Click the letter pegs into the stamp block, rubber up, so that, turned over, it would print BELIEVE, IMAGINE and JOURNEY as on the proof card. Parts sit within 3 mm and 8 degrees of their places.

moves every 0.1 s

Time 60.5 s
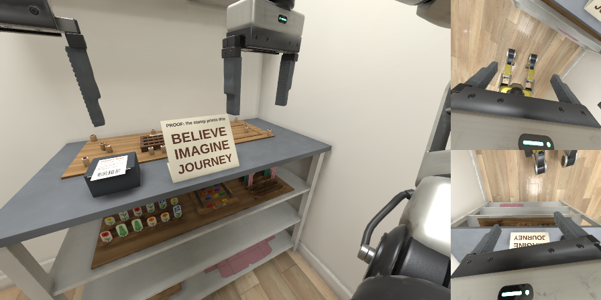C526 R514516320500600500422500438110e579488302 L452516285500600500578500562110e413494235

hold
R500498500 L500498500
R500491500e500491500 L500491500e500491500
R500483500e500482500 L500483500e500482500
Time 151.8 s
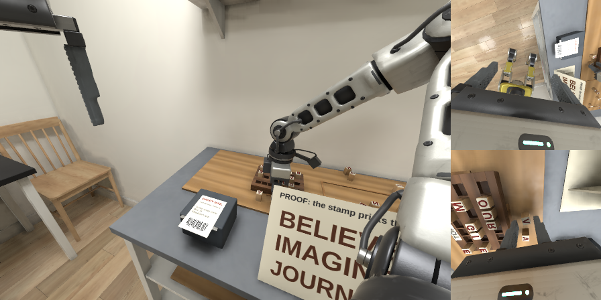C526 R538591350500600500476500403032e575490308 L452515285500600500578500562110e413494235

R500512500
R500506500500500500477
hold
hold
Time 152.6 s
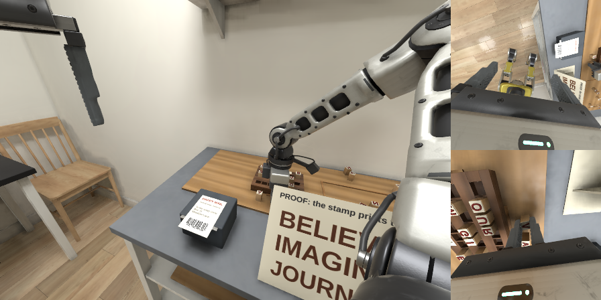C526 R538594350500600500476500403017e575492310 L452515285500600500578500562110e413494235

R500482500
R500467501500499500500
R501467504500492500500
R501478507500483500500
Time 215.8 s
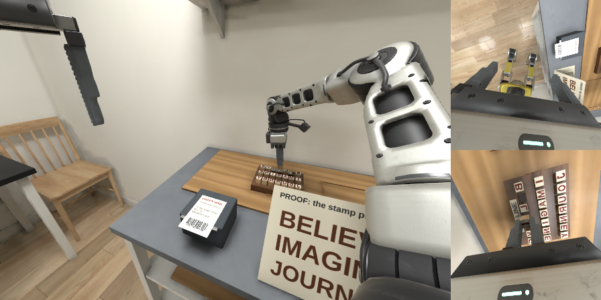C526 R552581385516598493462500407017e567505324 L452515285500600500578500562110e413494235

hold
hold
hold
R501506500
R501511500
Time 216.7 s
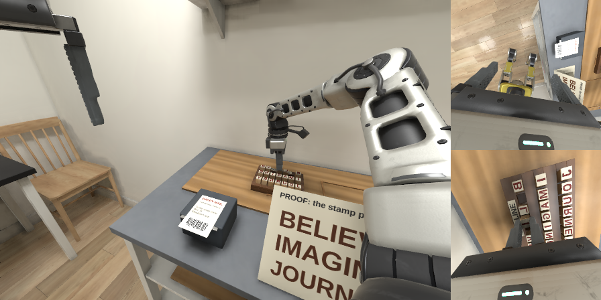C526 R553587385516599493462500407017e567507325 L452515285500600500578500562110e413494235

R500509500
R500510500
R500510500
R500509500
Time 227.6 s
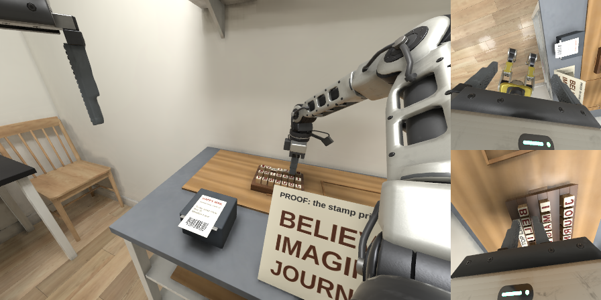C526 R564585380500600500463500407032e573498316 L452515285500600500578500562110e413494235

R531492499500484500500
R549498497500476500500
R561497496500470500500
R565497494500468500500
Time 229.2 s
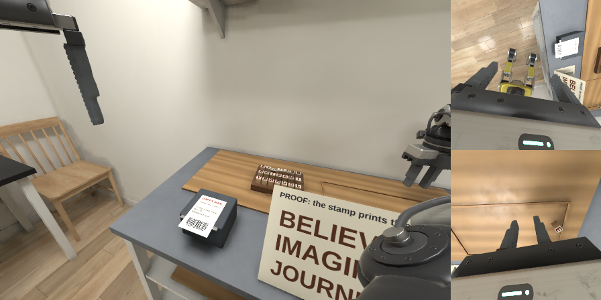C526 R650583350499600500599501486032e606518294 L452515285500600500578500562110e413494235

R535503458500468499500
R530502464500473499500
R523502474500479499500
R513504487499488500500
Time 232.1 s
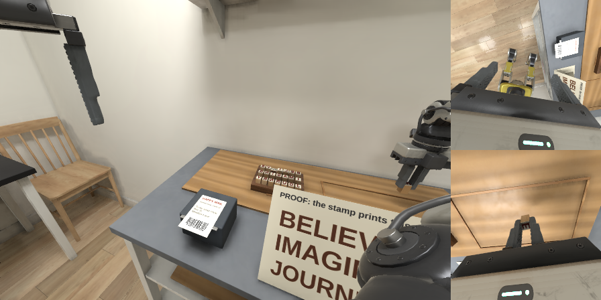C526 R631579349500600500595500467017e602503286 L452515285500600500578500562110e413494235

R447498525500531500500e483485515
R447498525500530501500e481486518
R447499524501530501500
R447500524500530501500
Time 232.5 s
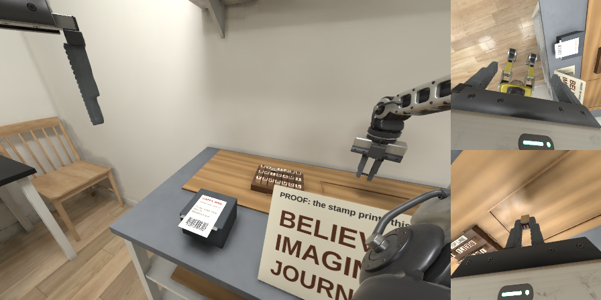C526 R608579359500600500571500430017e594496294 L452515285500600500578500562110e413494235

R447501524500530500500
R447501525500531500500
R447501524501531500500
R447502524501530501500
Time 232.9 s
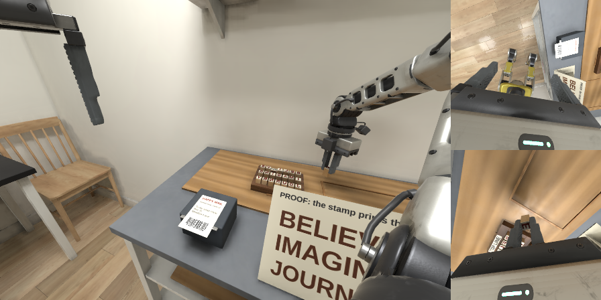C526 R585579370501600500533499406017e582493305 L452515285500600500578500562110e413494235

R447502524501530501500
R447502525500530501500e469503525
R446501525500530500500e475509523
R448501524500529500500e482513521
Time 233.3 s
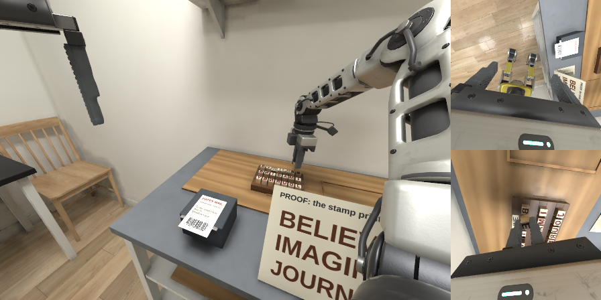C526 R562580380500600499490499401017e569494316 L452515285500600500578500562110e413494235

R457500520501525500500e487513517
R469500515501519501500e488510513
R484502508501510501500e492506507
R494503502
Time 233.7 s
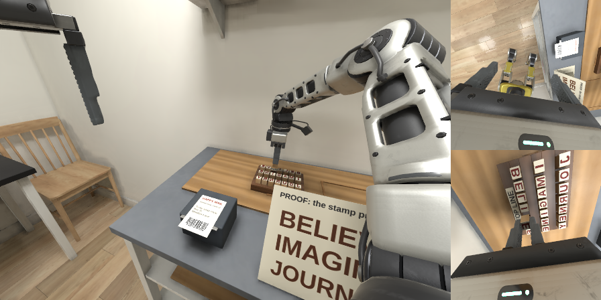C526 R548581386500600500463500407017e563498321 L452515285500600500578500562110e413494235

R500503500500501500500
R501501500
hold
hold
R500505500
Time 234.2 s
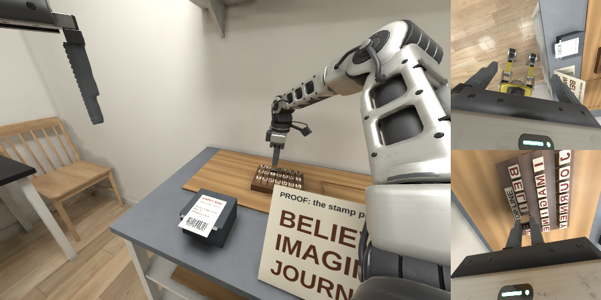C526 R548581387500600500462500408017e563499322 L452515285500600500578500562110e413494235

R500511500
R500513499
R500512500
R500510500
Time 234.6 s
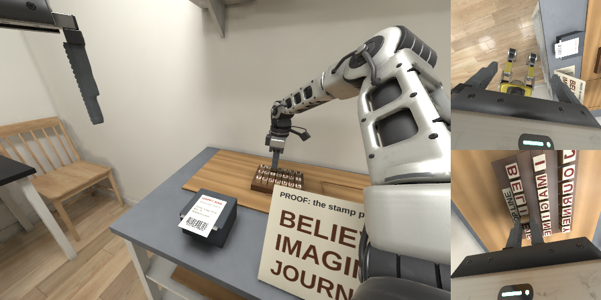C526 R548586386500600500462500408017e563500323 L452515285500600500578500562110e413494235

R500509500
R500509500
R500510500
R500509500
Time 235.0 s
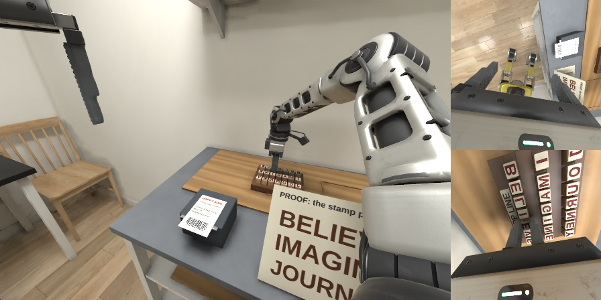C526 R548589387500600500462500407017e563502324 L452515285500600500578500562110e413494235

R500509500
hold
R500505500
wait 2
R500502500
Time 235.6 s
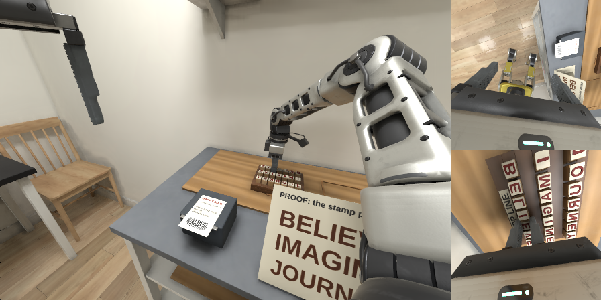C526 R548591387500600500462500407017e563502325 L452515285500600500578500562110e413494235

R500500500500500500514
R500499500500500500511
hold
hold
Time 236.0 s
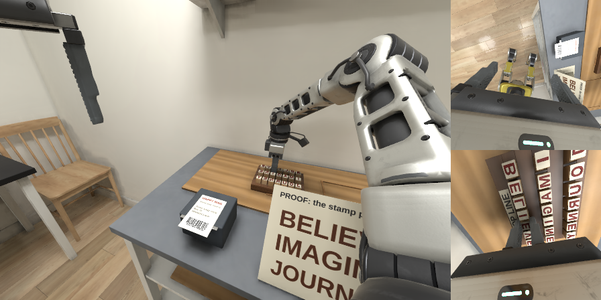C526 R548591386500600500462500408017e563502324 L452515285500600500578500562110e413494235

hold
hold
R500498500
R500487500
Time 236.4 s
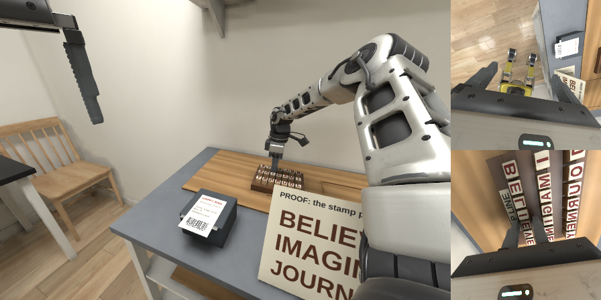C526 R548590386500600500462500408028e563502324 L452515285500600500578500562110e413494235

R500475499500500500540
R498468494500500500540e510487488
R495466487500500500540e515486484
R492459480500500500524e517484479
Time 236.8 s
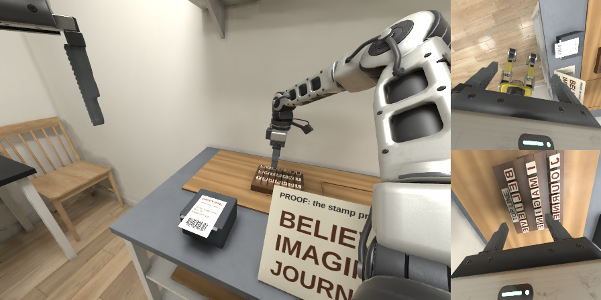C526 R547576383500600500462500407089e566497319 L452515285500600500578500562110e413494235

R491453476499500500500e517483476
R492458478e516487480
R494471484e509491486
R497486491
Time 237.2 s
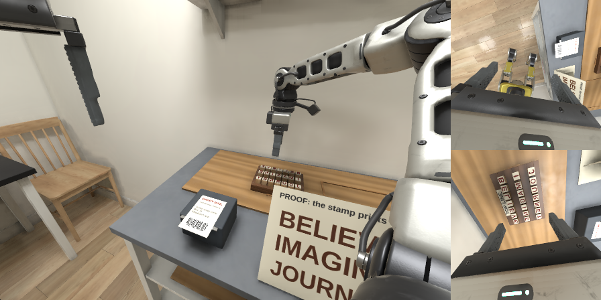C526 R544560375500600500462500407090e572491310 L452515285500600500578500562110e413494235

hold
hold
hold
hold
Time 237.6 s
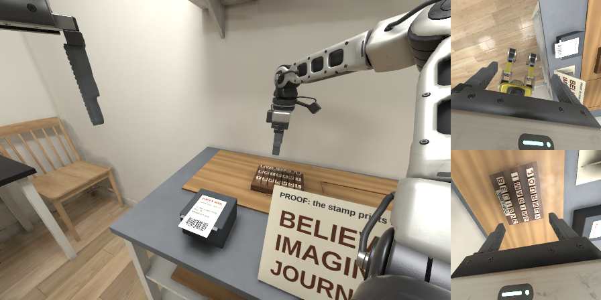C526 R544560374500600500462500408090e572490310 L452515285500600500578500562110e413494235

hold
hold
hold
hold
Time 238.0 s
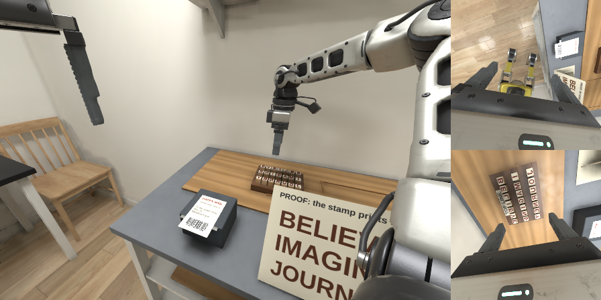C526 R544560374500600500462500407090e572490310 L452515285500600500578500562110e413494235

done
